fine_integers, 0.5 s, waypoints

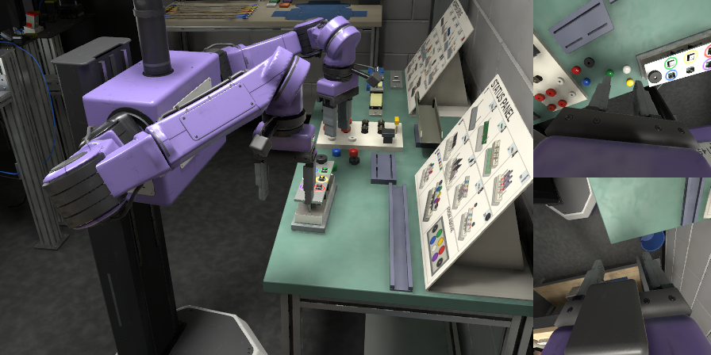R 420 -259 182, 0 0 -100, 100 6 0, 70. L 430 124 138, 0 0 -100, -44 -90 0, 40. Camera 662 -1039 672, -29 82 -49, 95 31 -4
41965,-25920,18185,21473,22912,46,6969,42959,12358,13805,-30587,7110,-36,3971

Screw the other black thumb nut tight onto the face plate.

41967,-25935,18180,21473,22910,44,6969,44604,17130,11375,-31048,-4724,-31,3871
